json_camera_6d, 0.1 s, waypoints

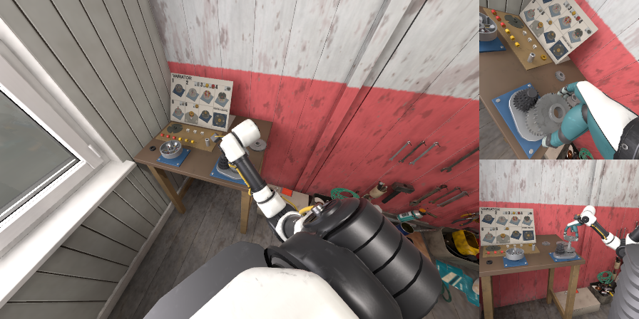R -5 -33 721, 0 66 75, -11 -75 65, 91, tips 16 -9 123, 24 97 126, 6 97 126, -10 41 57, -22 41 52. Base. Head -36 48. Camera 1490, 1 -66 -75
{"arm": {"position": [-0.005, -0.033, 0.721], "rotation": [-0.994, 0.082, -0.076, -0.112, -0.750, 0.652], "gripper": 0.091, "thumb": [0.016, -0.009, 0.123], "index": [0.024, 0.097, 0.126], "middle": [0.006, 0.097, 0.126], "ring": [-0.010, 0.041, 0.057], "little": [-0.022, 0.041, 0.052]}, "base": [0.000, 0.000, 0.000], "head": [-0.637, 0.836]}

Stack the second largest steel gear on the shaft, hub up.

{"arm": {"position": [-0.006, -0.024, 0.735], "rotation": [-0.993, 0.086, -0.084, -0.120, -0.750, 0.650], "gripper": 0.077, "thumb": [0.016, 0.004, 0.125], "index": [0.022, 0.084, 0.127], "middle": [0.006, 0.088, 0.126], "ring": [-0.010, 0.041, 0.057], "little": [-0.021, 0.041, 0.052]}, "base": [0.000, 0.000, 0.000], "head": [-0.621, 0.840]}
